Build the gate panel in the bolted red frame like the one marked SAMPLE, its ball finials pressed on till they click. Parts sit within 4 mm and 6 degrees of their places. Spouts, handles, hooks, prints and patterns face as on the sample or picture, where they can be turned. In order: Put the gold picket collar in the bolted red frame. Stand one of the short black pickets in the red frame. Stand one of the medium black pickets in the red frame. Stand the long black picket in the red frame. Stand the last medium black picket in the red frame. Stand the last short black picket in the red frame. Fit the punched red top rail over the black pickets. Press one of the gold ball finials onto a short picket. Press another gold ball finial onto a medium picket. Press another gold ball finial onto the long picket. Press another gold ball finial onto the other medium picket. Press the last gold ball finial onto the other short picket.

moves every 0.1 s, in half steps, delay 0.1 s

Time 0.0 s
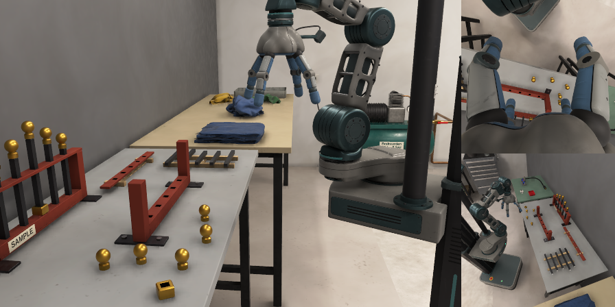C515 R529531507500600500439500421160t500407658i593500658m500593658r407500658e589493535

hold
B501500502
B502500506
B504500514
B506500521
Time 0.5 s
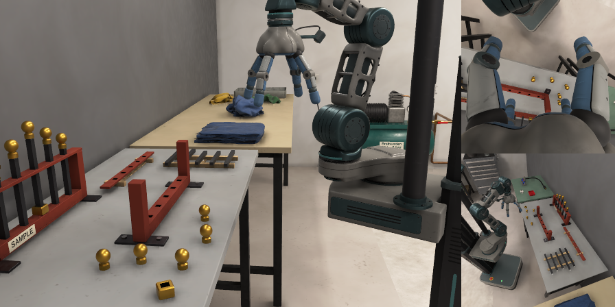C515 R528531506500600500440500420160t500407658i593500658m500593658r407500658e589493535

B508500528
B510500533
B512500540
B514501546
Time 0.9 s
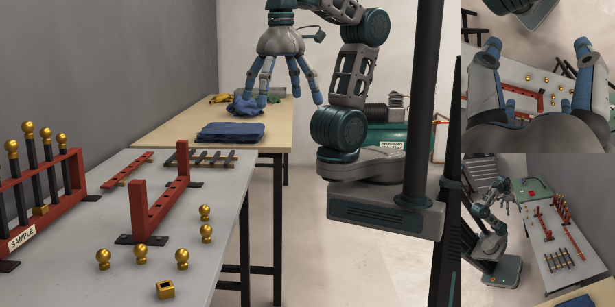C515 R528531500500600500447500415160t500407658i593500658m500593658r407500658e586493535

R501500499 B516501551
B517501555
B518501559
B520501565
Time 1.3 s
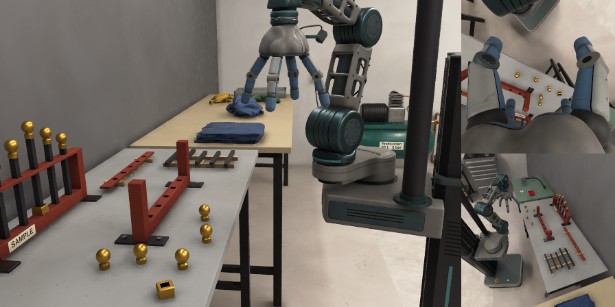C515 R529531491500600500459500409160t500407658i593500658m500593658r407500658e581493533

B521501569
B522502573
B523502577
B525502579
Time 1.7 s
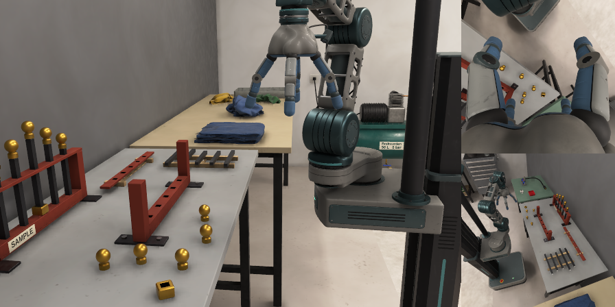C515 R533531476500600500482500402160t500407658i593500658m500593658r407500658e574493530

B525502580
B525502582
R501500499 B526502583
B526502583
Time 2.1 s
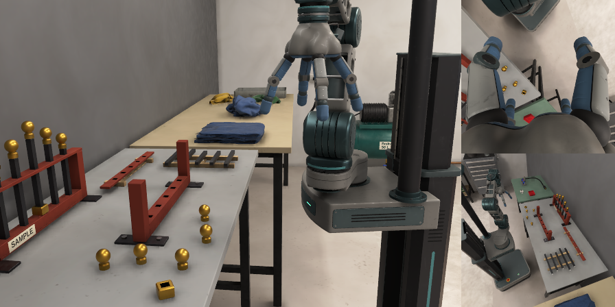C515 R541531461500600500507500400160t500407658i593500658m500593658r407500658e568493524

B526502584
B526502584
B525502583
B525502581
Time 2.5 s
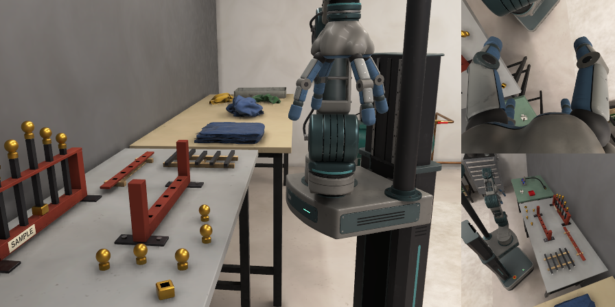C515 R552531449500600500532500405160t500407658i593500658m500593658r407500658e562493516

B524502579
B524502576
B523502573
B522502570
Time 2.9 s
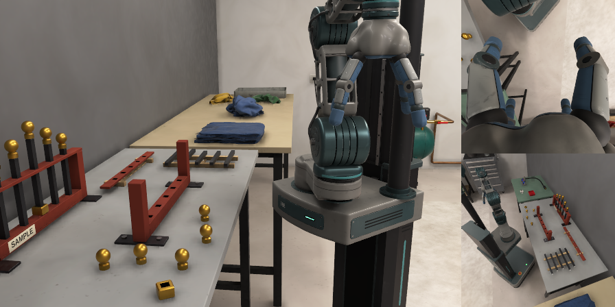C515 R565531440500600500554500416160t500407658i593500658m500593658r407500658e559493508

B520502566
B519502561
B517502556
B516502551
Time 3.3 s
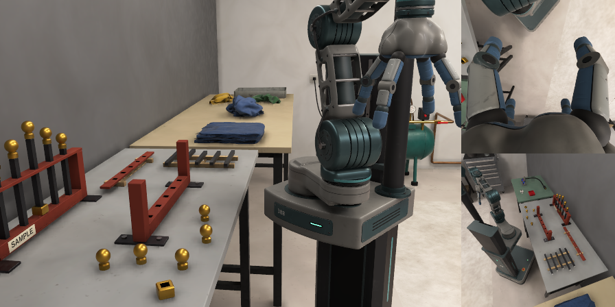C515 R576531436500600500568500427160t500407658i593500658m500593658r407500658e558493500

B514502546
B513501540
B511501534
R497500500 B509501529
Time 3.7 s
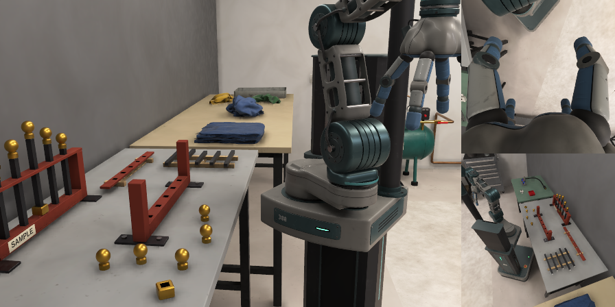C515 R586531434500600500578500438160t500407658i593500658m500593658r407500658e558493495

B506501523
B504501517
B503501511
hold
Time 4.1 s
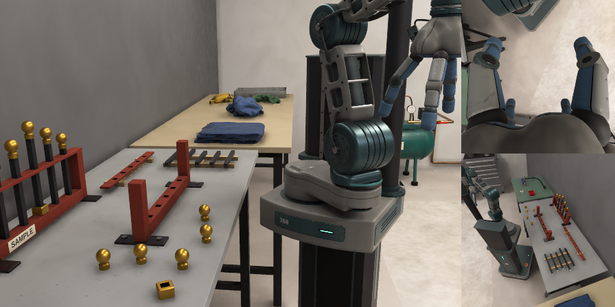C515 R590531433500600500582500443160t500407658i593500658m500593658r407500658e559493493

hold
hold
hold
hold
R479508498500504500500t500508500i492500500m500492500r508500500 B500500500
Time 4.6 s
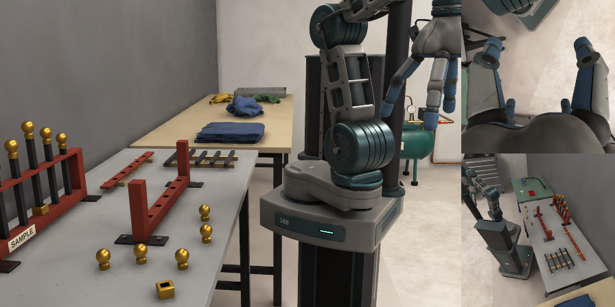C515 R590531433500600500582500443160t500407658i593500658m500593658r407500658e559493492

R455516498500510500500t500512500i488500500m500488500r512500500
R428524496500516500500t500511500i489500500m500489500r511500500
R414532496500518500500t500511499i490500499m500490499r510500499
R404538494500520500500t500511500i489500500m500489500r510500500
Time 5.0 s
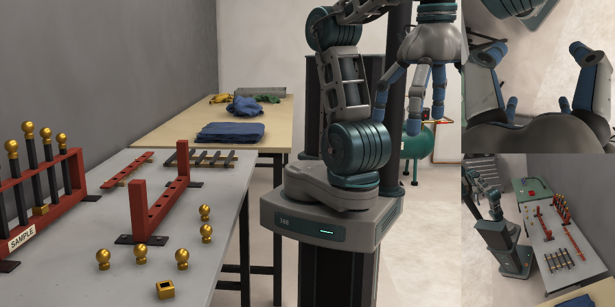C515 R582534433500600500579500438145t500418658i582500658m500582658r418500658e556494495

R398540494500520500500t500511500i489500500m500489500r511500500
R397540492500520503500t500512500i489500500m500489500r511500500
R397540492500518503500t500511500i489500500m500489500r511500500
R398542494500518500500t500511500i489500500m500489500r511500500
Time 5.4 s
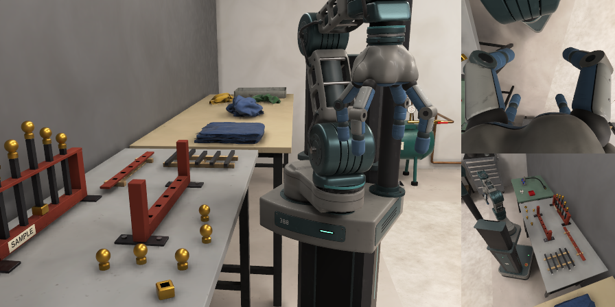C515 R561543431500600500569500428118t500433658i570500658m500570658r430500658e552497500

R397542495500516500500t500512500i489500500m500489500r511500500
R397544492500516503500t500512500i489500500m500489500r511500500e506498492
R398544491500516503500t500512500i488500500m500488500r512500500e506494483
R398544491500516500500t500512500i488500500m500488500r512500500
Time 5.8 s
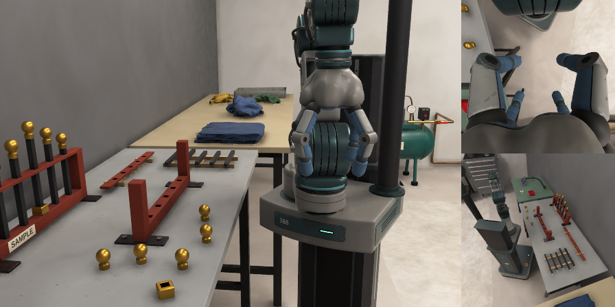C515 R542551430501600500561500421093t500446658i558500658m500558658r441500658e550497500

R396544494500516500500t500512500i488500500m500488500r512500500
R396544494499516501500t500506500i488500500m500488500r513500500
R397542492499514501500t500504500i494500500m500494500r506500500
R397540492499514501500r502500499
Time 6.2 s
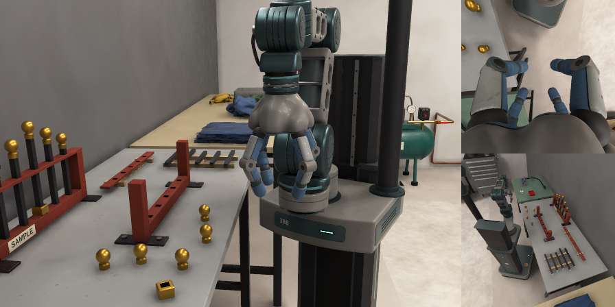C515 R518561429501600500550500413061t500462658i542500658m500542658r458500658e547495494

R396540491500514503500t500505499i494500498m500494498r505500498
R397540492500514503500t500500499i497500500m500497500r503500500
R397542492500512503500t500499500i498500500m500498500
R398546491500510503500
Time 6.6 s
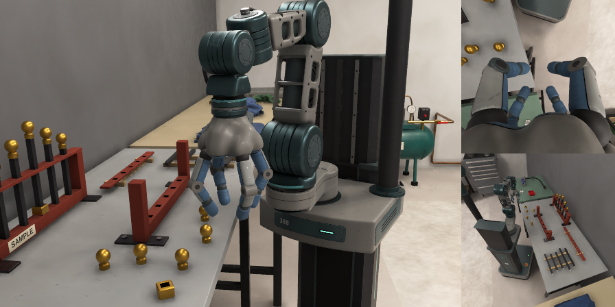C515 R496570427501600501540500408052t500465657i537500657m500537657r463500657e537491484

R401550491500508503500
R410560491
R420570493
R439574494
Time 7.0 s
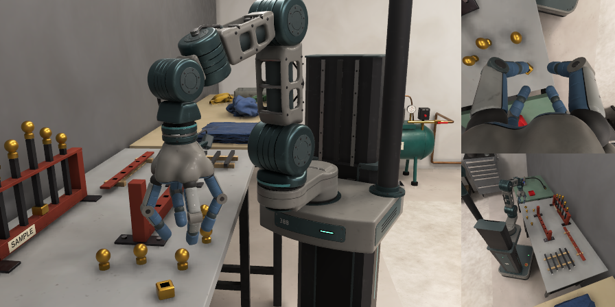C515 R475581426501600501535500406055t500463657i537500657m500537657r463500658e522490474

R462570494
R482556495
R494540497
R499520499499500501500
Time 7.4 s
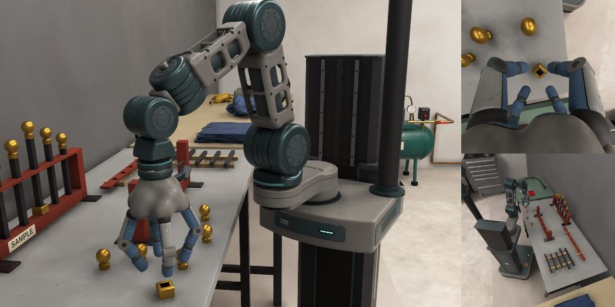C515 R466594425501600501535500406055t500463657i537500657m500537657r463500658e511493467

hold
R500500500
hold
hold
R503514494t500505500i495500500m500495500r506500500
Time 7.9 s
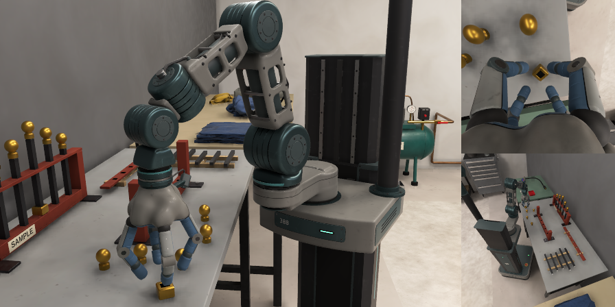C515 R466598425500600500535500406055t500463657i537500657m500537657r463500658e510493466

R505528490
R505538490500500503500t500505500i495500500m500495500r506500500
R503536494t500505500i495500500m500495500r506500500
R503528497t500505500i495500500m500495500r506500500
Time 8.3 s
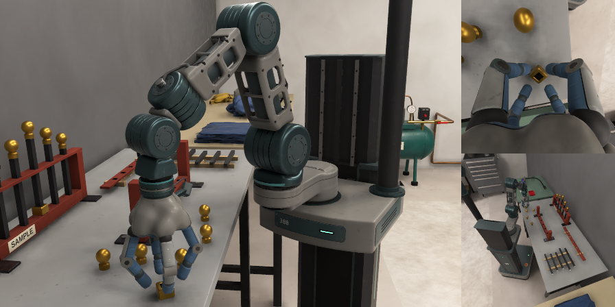C515 R466603424500600500535500406045t500468657i532500657m500532657r469500658e508494463

R501518499t500505500i495500500m500495500r506500500
Rt500505500i495500500m500495500r506500500
Rt500505500i495500500m500495500r506500500
Rt500505500i495500500m500495500r506500500
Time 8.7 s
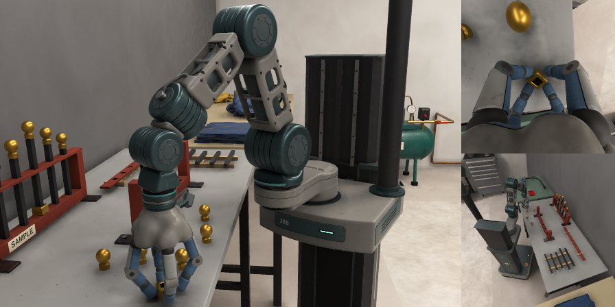C515 R467607423499600500535500406033t500474658i526500658m500526658r475500658e507495461

Rt500503500i495500500m500495500r501500500
Ri499500500m500499500r503500499
Rt500508496i488500494m500489494r514500493
R500498500t500515493i479500489m500479489r524500488
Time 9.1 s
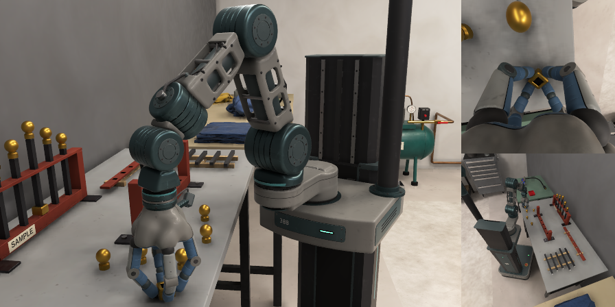C515 R467607423499600500535500406027t500477658i524500658m500523658r478500658e507495462

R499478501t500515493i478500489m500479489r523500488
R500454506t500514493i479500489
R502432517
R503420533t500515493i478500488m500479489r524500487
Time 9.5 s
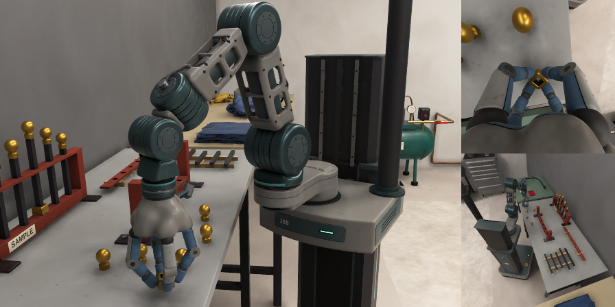C515 R467601424499600500535500406024t500478657i522500657m500522657r479500658e509494464

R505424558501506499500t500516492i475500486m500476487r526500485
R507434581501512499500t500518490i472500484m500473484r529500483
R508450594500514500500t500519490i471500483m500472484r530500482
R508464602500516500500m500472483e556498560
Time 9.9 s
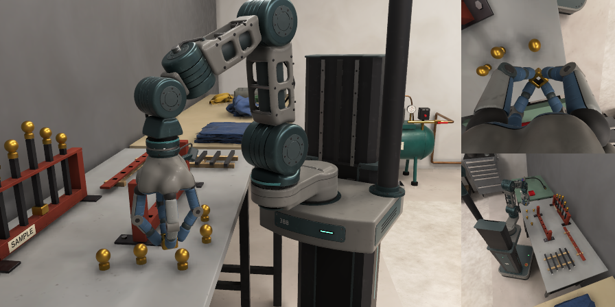C515 R468586437499600500530500405009t500486654i514500654m500514653r488500654e518490476

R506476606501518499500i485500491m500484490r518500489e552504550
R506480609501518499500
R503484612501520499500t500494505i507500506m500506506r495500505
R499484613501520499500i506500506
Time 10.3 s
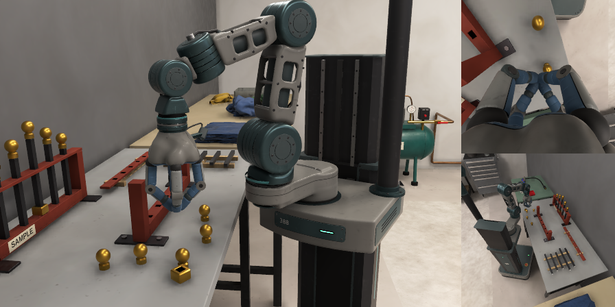C515 R469580459498600499518500402003t500489652i510500652m500511652r491500653e530491489

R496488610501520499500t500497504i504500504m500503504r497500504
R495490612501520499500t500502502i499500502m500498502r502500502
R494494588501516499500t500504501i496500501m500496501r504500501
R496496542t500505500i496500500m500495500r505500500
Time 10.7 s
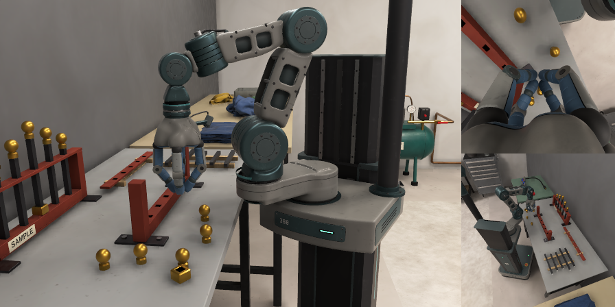C515 R469578482499600499503499400010t500485658i514500657m500514658r488500658e538495494

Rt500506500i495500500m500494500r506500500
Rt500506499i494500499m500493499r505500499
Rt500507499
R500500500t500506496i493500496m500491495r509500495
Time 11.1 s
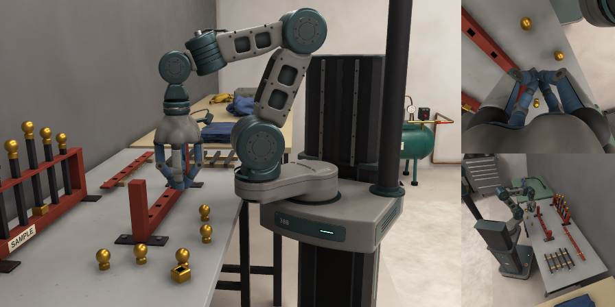C515 R468577485499600500502500400005t500488659i511500659m500512659r490500660e538495495

R502500493500494500500t500501498i499500498m500497497r503500497
R505498485500486500500t500486499i513500499m500512498r488500499
R507500475500478500500t500480500i524500500m500523499r476500499
R507500466500472500500t500478499i523500500m500523499r475500499
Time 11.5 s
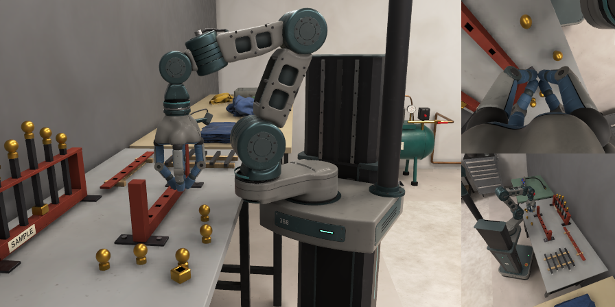C515 R469577483499600500508500400017t500481658i517500658m500517658r484500658e539495495

R509502456500466500500
R509504448500464500500i507500499
R506508439500464500500
R502510435500464500500
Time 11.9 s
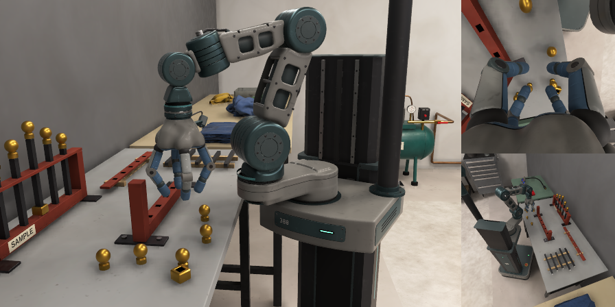C515 R471578473499600500532500405054t500464657i536500658m500536657r464500658e538494496

R502514429500462500500
R503516427500462500500
R503516421500464500500
R503516418499464499500
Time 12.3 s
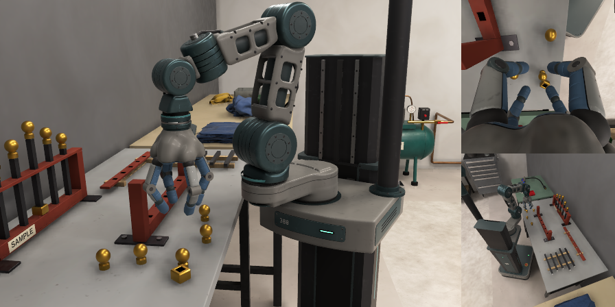C515 R471581458499600501557501418054t500463657i537500657m500537657r463500657e531492493

R504526417499470499500
R506538418499478501500
R505550435499486501500
R504558458
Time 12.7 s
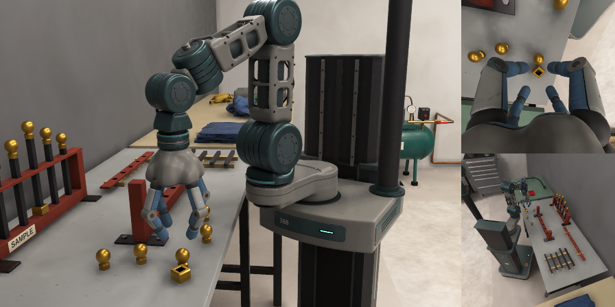C515 R472587441500600501572501431054t500463657i537500657m500537657r463500657e522490484

R501554480
R500542492
R501522499
R501508501
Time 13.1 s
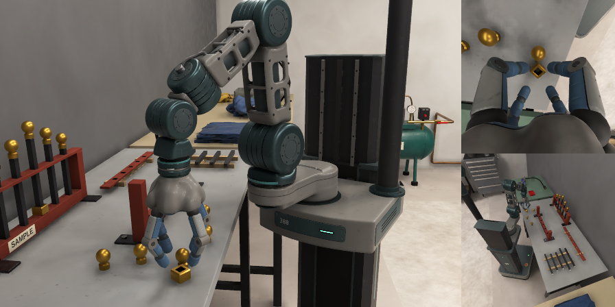C515 R472597437500600501573500432054t500463657i537500657m500537657r463500657e516490477

hold
hold
hold
R499514501500502500500t500505500i495500500m500495500r505500500
R499528501
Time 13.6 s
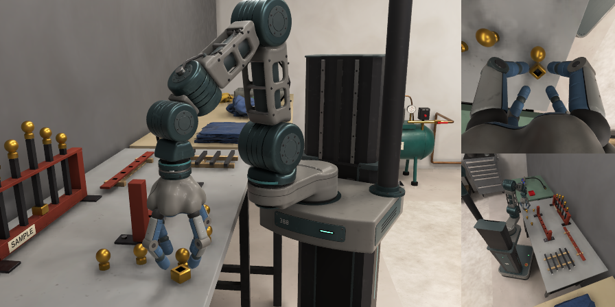C515 R473598437500600500573500431054t500463657i537500657m500537657r463500657e515491477

R499536501500502500500t500505500m500495500r505500500
R499534501t500505500i495500500m500495500r505500500
R499526501t500505500i495500500m500495500r505500500
R500518500t500505500i495500500m500495500r505500500
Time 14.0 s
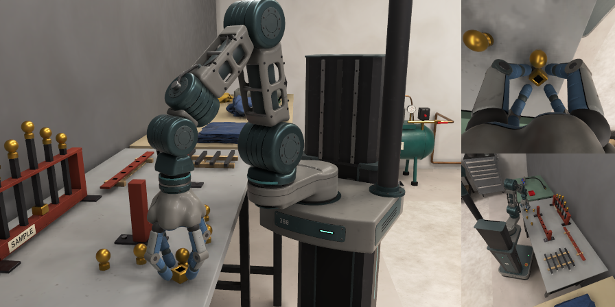C515 R472605437500600500572500430040t500471657i531500657m500530657r470500657e512491474

Rt500505500i495500500m500495500r505500500
Rt500505500i495500500m500495500r505500500
R500500500t500505500i495500500m500495500r505500500
Rt500505500i495500500m500495500r505500500
